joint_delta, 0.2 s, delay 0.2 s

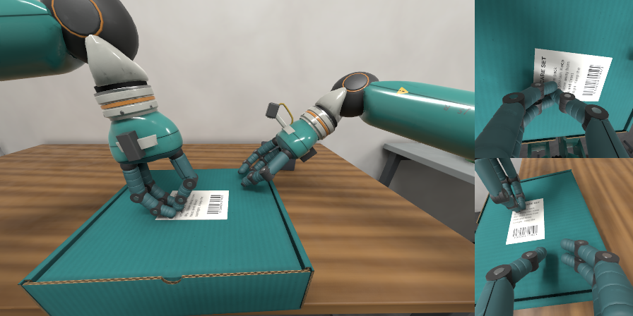R joints 52 36 -35 88 -88 72 -135, 484 -22 909, -3 75 -66, 99 -4 -10, 19, tips 0 -19 145, 12 17 147, -12 18 146. L joints 65 49 -55 113 -103 88 -14, 408 103 900, 3 -17 -98, 7 -98 18, 0, tips 0 4 144, 12 -3 146, -12 -6 146. Torso joints 484. Base. Head 0 24. Camera 200 0 1075, 91 0 -40, 0 -100 0

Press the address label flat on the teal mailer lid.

R501500500498500501500502t500500500i500500500m500503502 L509479493489494502511500t500499499i500501499m500501500
